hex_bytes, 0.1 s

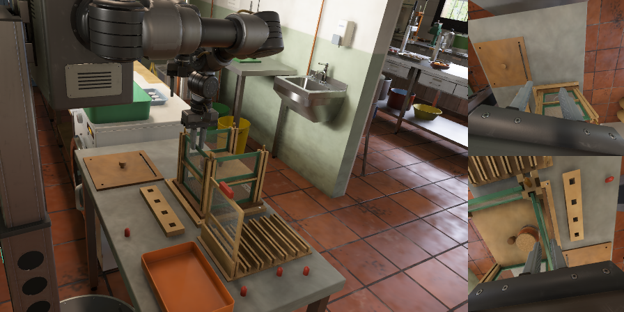R -56 537 1126, -1 100 0, -86 -1 -51, 19. L -152 456 1395, 0 100 0, 99 0 17, 52. Base. Camera 762, 6 45 89, 99 -12 0

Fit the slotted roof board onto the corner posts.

80A7FC7A8800800800D3C7E87B9844800800800879800800800
